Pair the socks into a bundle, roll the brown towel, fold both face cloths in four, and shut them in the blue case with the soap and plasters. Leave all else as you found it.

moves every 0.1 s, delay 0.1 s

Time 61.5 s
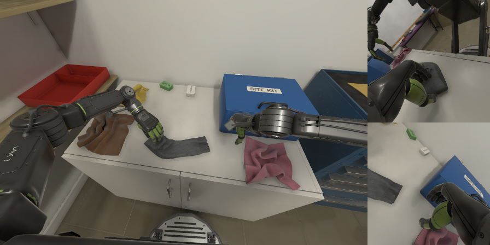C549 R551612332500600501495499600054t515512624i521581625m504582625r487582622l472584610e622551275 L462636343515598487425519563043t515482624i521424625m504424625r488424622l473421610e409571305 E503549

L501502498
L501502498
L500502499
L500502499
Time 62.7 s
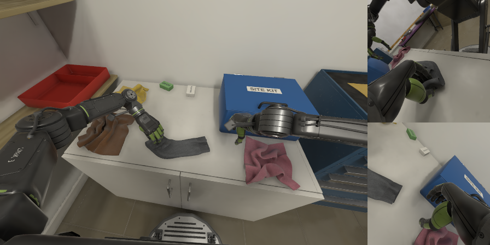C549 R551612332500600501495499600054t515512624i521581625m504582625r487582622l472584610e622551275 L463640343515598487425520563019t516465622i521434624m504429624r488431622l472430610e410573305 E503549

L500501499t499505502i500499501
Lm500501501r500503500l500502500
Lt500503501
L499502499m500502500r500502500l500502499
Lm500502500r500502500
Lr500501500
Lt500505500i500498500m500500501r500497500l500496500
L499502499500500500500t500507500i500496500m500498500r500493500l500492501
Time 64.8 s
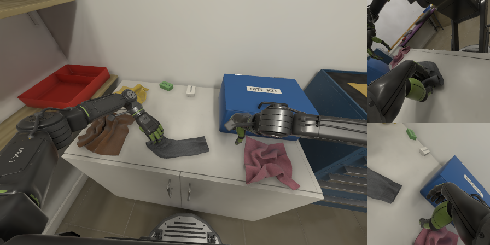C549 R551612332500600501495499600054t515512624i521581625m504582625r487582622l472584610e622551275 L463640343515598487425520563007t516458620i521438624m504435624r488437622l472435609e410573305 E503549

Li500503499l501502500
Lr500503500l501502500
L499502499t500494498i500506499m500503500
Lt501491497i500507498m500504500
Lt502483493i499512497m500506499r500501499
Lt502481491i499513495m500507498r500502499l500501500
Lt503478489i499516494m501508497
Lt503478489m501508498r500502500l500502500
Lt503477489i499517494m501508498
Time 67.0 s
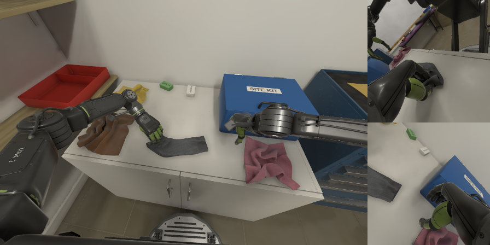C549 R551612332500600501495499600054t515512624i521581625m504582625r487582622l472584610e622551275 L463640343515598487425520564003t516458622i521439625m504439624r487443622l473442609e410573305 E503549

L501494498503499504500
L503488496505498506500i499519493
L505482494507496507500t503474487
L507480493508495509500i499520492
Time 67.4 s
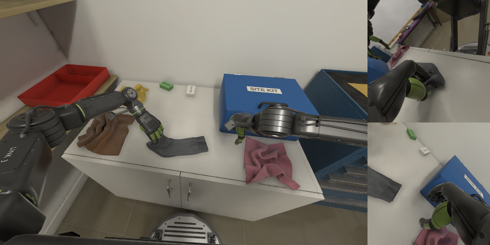C549 R551612332500600501495499600054t515512624i521581625m504582625r487582622l472584610e622551275 L464637342509599492423512563003t516458622i520439625m504441624r487444622l473443609e408571304 E503549

L508480493508494510500t503473486m500508497r500501500l500501500
L510481493507494510500
L511483493507493510500r500502499e498479502
L512486493507493510500t504472486m501508497
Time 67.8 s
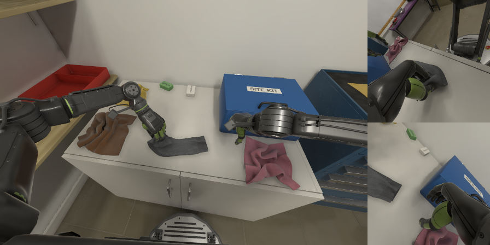C549 R551612332500600501495499600054t515512624i521581625m504582625r487582622l472584610e622551275 L467629340495600503418494556003t516458622i519439625m504442624r487445622l472444609e402563303 E503549

L513487493507492510500i501520492
L513490493506492510500
L513492493505491510500t504472485i500521492m500509496l500501500
L514494493505491510500
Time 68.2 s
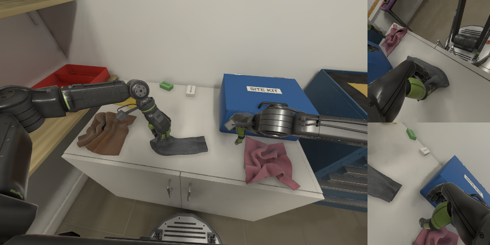C549 R551612332500600501495499600054t515512624i521581625m504582625r487582622l472584610e622551275 L472624338478597511414476545003t517458623i522440625m504442625r487446621l472444609e404555305 E503549

L514495494505491510500t503471484
L514497494504490509500r500501500
L514498494504490509500
L514498495504490510500
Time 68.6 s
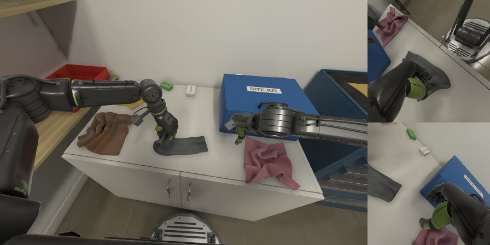C549 R551612332500600501495499600054t515512624i521581625m504582625r487582622l472584610e622551275 L478623335463592513413461530002t516459623i522441626m503442624r487446622l472445609e410550308 E503549

L514498496503489510500t503470484l500501500e526488510
L515499497502489509500e529490510
L515501498502489509500r501501500
L515504499502489509500i497520492
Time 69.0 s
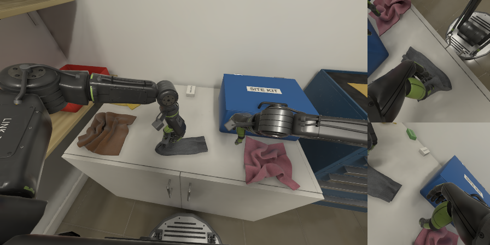C549 R551612332500600501495499600054t515512624i521581625m504582625r487582622l472584610e622551275 L484622334448585509417447515002t516459623i522441625m503442624r487446622l472446609e421545312 E503549

L515507500502489509500
L515510501501489509500r500501500
L515511501500490509500
L514513501500491508500
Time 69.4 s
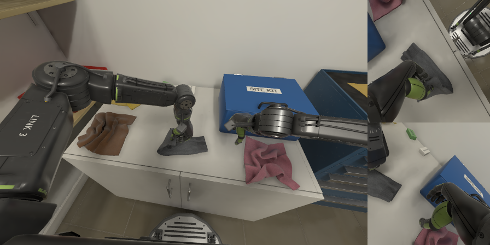C549 R551612332500600501495499600054t515512624i521581625m504582625r487582622l472584610e622551275 L490626334436577500423436501002t514459623i518441626m503442624r488447622l472446609e434546316 E503549

L511515501500492506500i502521492
L508514502501493505500
L505511501500495504500
L503507500m501509496r500501500
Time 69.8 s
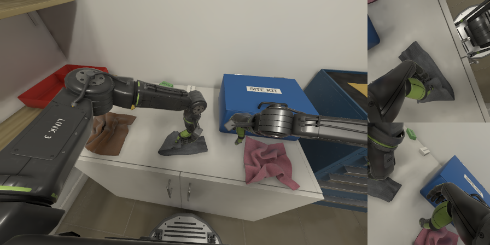C549 R551612332500600501495499600054t515512624i521581625m504582625r487582622l472584610e622551275 L494632335429570492430429493002t513459623i518441626m503442624r488447622l472446609e446550317 E503549

L501503499500499500500t506469484
hold
L499499499501500500500m501509497
hold
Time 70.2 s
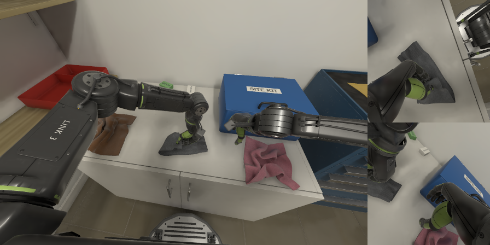C549 R551612332500600501495499600054t515512624i521581625m504582625r487582622l472584610e622551275 L495633335429569491431428492002t513459623i518441626m503442624r488447622l472446609e448552317 E503549

Li502521491r500501499l500501500
Lm501510496
hold
Lr500501500
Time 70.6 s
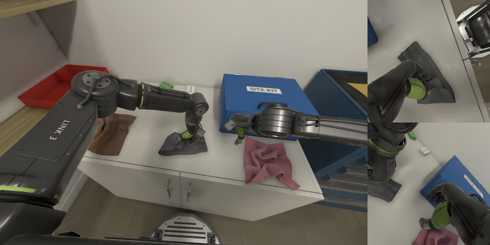C549 R551612332500600501495499600054t515512624i521581625m504582625r487582622l472584610e622551275 L495633335428569491431428492002t515459623i521442626m504443625r487448622l472447609e448552317 E503549

Lt505468483
hold
Lt504471486i499519492m501509496
L499499500t502485494i500511496m501505498r500498500l500497501
L499498500t501501500i500502499m501500500r500494500l500493500
Lt500504501i500501500r500495500l500495500
L500498499t500509501i499496500m500495500r500492500l500494500
L501498499t500506500i500498499m499497500r500497500
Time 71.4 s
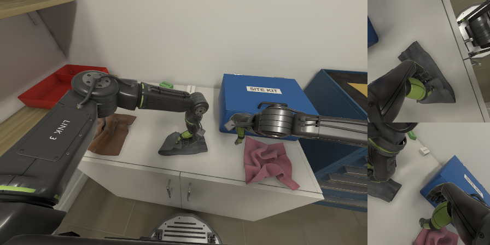C549 R551612332500600501495499600054t515512624i521581625m504582625r487582622l472584610e622551275 L495633335428569491431428492006t515463624i521442626m505442625r487443622l472441609e448552317 E503549

L502497499t500509500i500493499m499493500r500493500l500492500
L502496500t500502500i500498500m500498500r500498500l500497500
L504494500t500505500i500493500m500494500r500493500l500493500
L506493500500500499500t500501500i500498500m500499500r500498500l500498500e505495499
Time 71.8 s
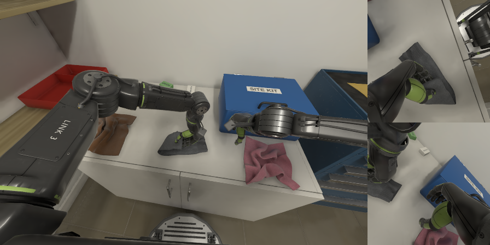C549 R551612332500600501495499600054t515512624i521581625m504582625r487582622l472584610e622551275 L496632335428569491431428492020t515471625i521436625m504436625r487437622l472435609e449552317 E503549

L508489500500500495500t500506500i500493500m500493500r500493500l500492500e500494500
L509485500501500492500t500502500i500498500m500498500r500498500l500498500e493492500
L506483501502500489500t500506500i500494500m500494500r500493500l500494500
L500486499501501488500t500501500i500499500m500499500r500499500l501500500
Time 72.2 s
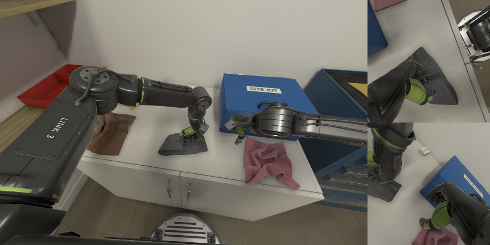C549 R551612332500600501495499600054t515512624i521581625m504582625r487582622l472584610e621551275 L500628336433574492427432491029t515475625i521431625m504431625r487431622l472428609e448549317 E503549

L493486499501502487500t500506500i500495500m500495500r500494500l501494500
L490486498501503486500t500501500i500499500m500499500r500499500l500499500
L488487497501505485500t500505500i500495500m500495500r500495500l500495500
L486488497501506485500t500501500i500499500m500499500r500500499l500499500
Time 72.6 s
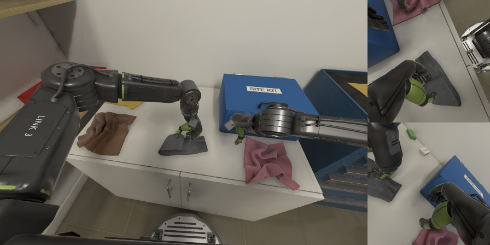C549 R551612332500600501495499600054t515512624i521581625m504582625r487582622l472584610e622551275 L499623336448585495415448492037t515479625i521427625m504427625r487426622l473424609e435546316 E503549

L485489498501505484500t500505500i500496500m500496500r500496500l500495500
L484491498500505484500t500501500i500500501m500499500r500499500l500499500
L484494497500505484500t500504500i500497500m500497500r500496500l500497500
L484497497499505485500t501500500i500499500m500499500r500499500l500500499e466510485
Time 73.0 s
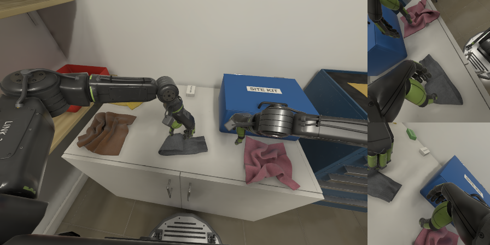C549 R551612332500600501495499600054t515512624i521581625m504582625r487582622l472584610e622551275 L494618335470595500405470499044t514483625i521423625m504424625r487423622l472421610e418549312 E503549

L484499498499505485500t501503500i500497500m500497500r500497500l500497500e469512484
L484500498499504485500t500501500i500499500m500499500r501500500l500499500e471519483
L483501498498504485500t500503500i500498500m500498500r500498500l500498500e473521482
L482503498498504485500t500501500i500499500m500499500r500499500
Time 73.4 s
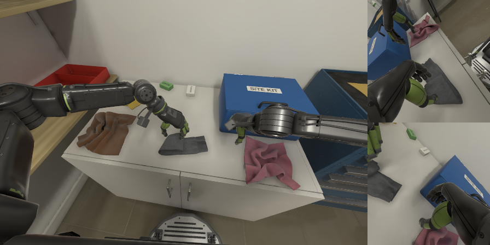C549 R551612332500600501495499600054t515512624i521581625m504582625r487582622l472584610e622551275 L489618335492600501400492506048t515485625i521421626m504421625r487421622l472419609e403555305 E503549

L483505498499503486500t500502500i500499500r500498500l500498500
L484504498499503488500t500501500i500499500m500499500r500499500l500499500
L487504499499503490500
L491503499499502493500
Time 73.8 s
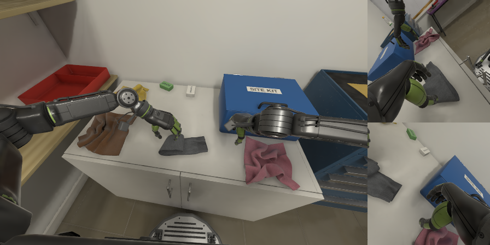C549 R551612332500600501495499600054t515512624i521581625m504582625r487582622l472584610e622551275 L482620334513599499401513511051t515486625i521420626m504420625r488419622l472417609e394563296 E503549

L495502499499501496500
hold
hold
hold
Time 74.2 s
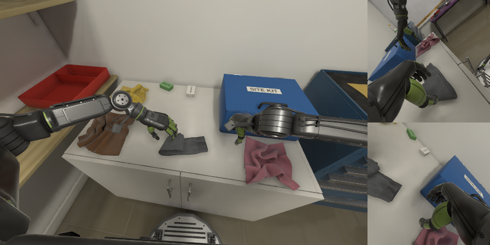C549 R551612332500600501495499600054t515512624i521581625m504582625r487582622l472584610e622551275 L480621334520598497403520513052t515487625i521420626m504420625r487419622l472417609e392567294 E503549

L500504499500501500500
L500509499500502499500
L500515500500503498500
L500519500499504498500t500499500i500501500m500501500r500501500l500501500
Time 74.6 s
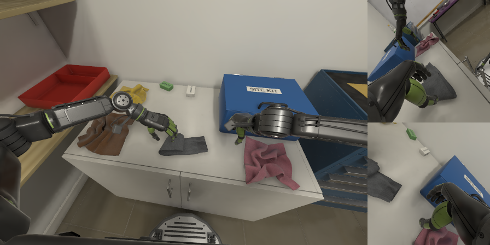C549 R551612332500600501495499600054t515512624i521581625m504582625r487582622l472584610e622551275 L480623334520598497403521514052t515487625i521420626m504420625r487419622l472417609e392568294 E503549

L500519500499505498500
L500518500500504498500
L500514500500503498500e505507502
L500509499500502499500
